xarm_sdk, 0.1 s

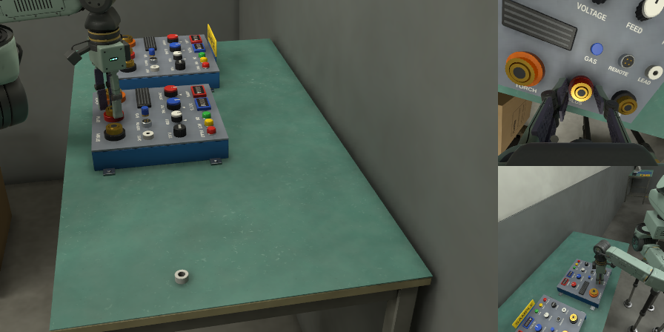R 495 194 82, 0 0 -100, 3 -100 0, 43. Base. Camera 148 -992 664, 43 74 -52, 87 -50 1
arm.set_servo_cartesian([495.5, 193.5, 81.6, 179.8, 0.1, 1.6])
arm.set_gripper_position(303)
base.move(0.0, 0.0, 0.0)

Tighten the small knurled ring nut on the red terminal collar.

arm.set_servo_cartesian([495.5, 193.5, 93.1, 179.9, 0.0, 1.7])
base.move(-0.2, -0.1, 0.0)
